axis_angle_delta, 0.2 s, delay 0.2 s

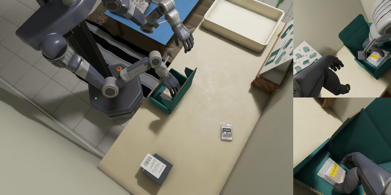R 572 25 67, -1 -14 -99, 100 -5 0, 65, tips 15 7 124, 21 87 125, 4 87 125, -13 87 121, -28 90 109. L 520 224 198, 21 -7 -98, -93 29 -22, 58, tips 15 -11 124, 21 -83 126, 4 -83 125, -13 -83 121, -27 -81 109. Base. Camera 795 -418 1194, -26 26 -93, 83 56 -7

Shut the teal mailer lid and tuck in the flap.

right position: -1.6 -1.6 4.9; rotation: 0.24 -0.60 0.76 9.9; gripper: 3.8; thumb: 0.0 1.4 0.0; index: 0.0 -1.6 0.0; middle: 0.0 -1.5 0.0; ring: 0.0 -1.5 0.0; little: 0.0 -1.4 0.0
left position: 4.5 -8.1 5.4; rotation: -0.06 -0.98 0.21 15.3; gripper: 2.9; thumb: 0.0 -1.4 0.0; index: 0.0 1.5 0.0; middle: 0.0 1.5 0.0; ring: 0.0 1.5 0.0; little: -0.1 1.0 0.0
base: 0.0 0.0 0.0
